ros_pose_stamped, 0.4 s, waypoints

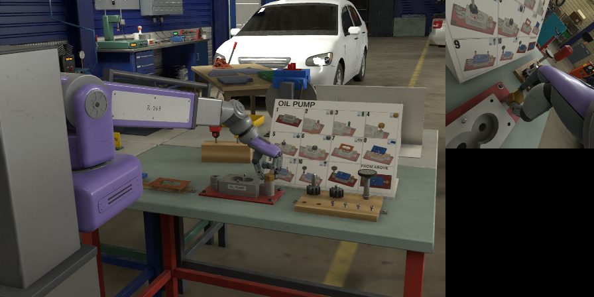R 635 -266 71, 0 0 -100, 29 -96 0, 8, tips 15 27 121, 16 67 123, 6 34 83, -8 30 75, -17 31 66. Base. Camera -775 -639 563, 90 34 -27, 34 -94 -3
pose: {position: {x: 0.6353, y: -0.2659, z: 0.0715}, orientation: {x: -0.990, y: -0.144, z: 0.001, w: 0.000}}
gripper: {position: 0.0083}
thumb: {thumb_x: 0.0146, thumb_y: 0.0274, thumb_z: 0.1213}
index: {index_x: 0.0160, index_y: 0.0669, index_z: 0.1227}
middle: {middle_x: 0.0063, middle_y: 0.0343, middle_z: 0.0830}
ring: {ring_x: -0.0082, ring_y: 0.0302, ring_z: 0.0749}
little: {little_x: -0.0170, little_y: 0.0312, little_z: 0.0662}
base: {forward: 0.0000, left: 0.0000, turn_left: 0.000}

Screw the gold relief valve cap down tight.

pose: {position: {x: 0.6361, y: -0.2652, z: 0.0716}, orientation: {x: -0.999, y: -0.039, z: 0.001, w: 0.000}}
gripper: {position: 0.0000}
thumb: {thumb_x: 0.0168, thumb_y: 0.0442, thumb_z: 0.1159}
index: {index_x: 0.0180, index_y: 0.0507, index_z: 0.1189}
middle: {middle_x: 0.0064, middle_y: 0.0322, middle_z: 0.0766}
ring: {ring_x: -0.0081, ring_y: 0.0286, ring_z: 0.0687}
little: {little_x: -0.0164, little_y: 0.0301, little_z: 0.0595}
base: {forward: 0.0001, left: 0.0001, turn_left: 0.000}
